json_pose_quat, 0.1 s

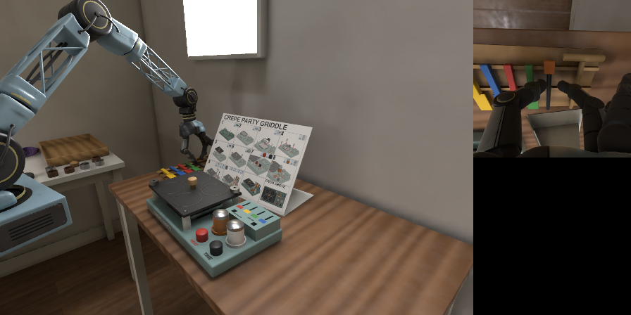R 812 69 51, 4 -11 -99, 96 -29 7, 19, tips 0 -22 176, 30 125 157, 0 20 178, -30 122 159. Base. Camera -57 -807 484, 75 56 -34, 59 -81 -3
{"arm": {"position": [0.812, 0.069, 0.051], "rotation": [0.057, 0.802, 0.595, -0.015], "gripper": 0.019, "thumb": [0.000, -0.022, 0.176], "index": [0.030, 0.125, 0.157], "middle": [0.000, 0.020, 0.178], "ring": [-0.030, 0.122, 0.159]}, "base": [0.000, 0.000, 0.000]}

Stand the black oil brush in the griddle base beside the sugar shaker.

{"arm": {"position": [0.811, 0.069, 0.038], "gripper": 0.020, "ring": [-0.030, 0.126, 0.155]}}
